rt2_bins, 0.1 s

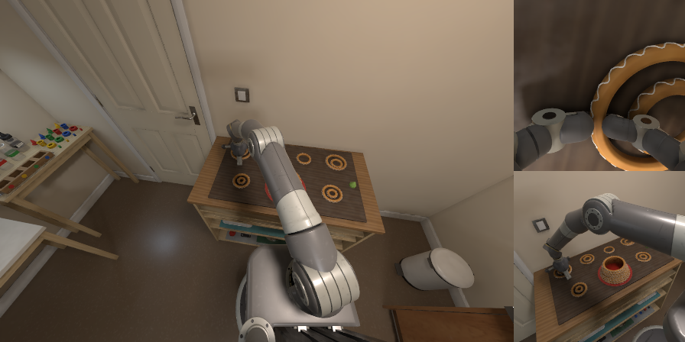R 772 262 18, 15 0 -99, 99 1 15, 6, tips 0 -17 157, 30 115 165, 0 12 160, -30 113 166. Base. Camera 15 157 871, 61 0 -79, 0 -100 0

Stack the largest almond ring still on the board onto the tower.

0 130 128 130 128 128 128 255 128 128 128 128 128 128 128 128 128 128 128 128 128 128 128
